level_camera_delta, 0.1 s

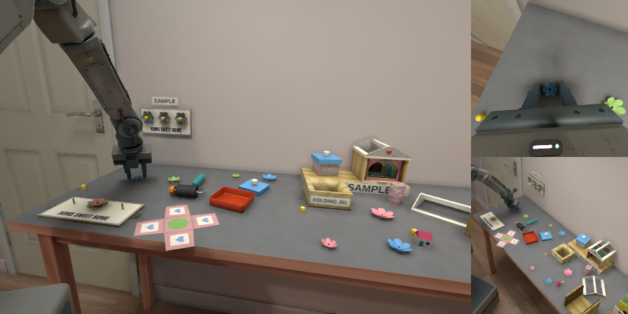R -336 275 756, -15 86 48, 96 0 29, 39. Base. Camera 294, 1 26 96, 100 -2 0

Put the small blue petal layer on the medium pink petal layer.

R500500500500500500497
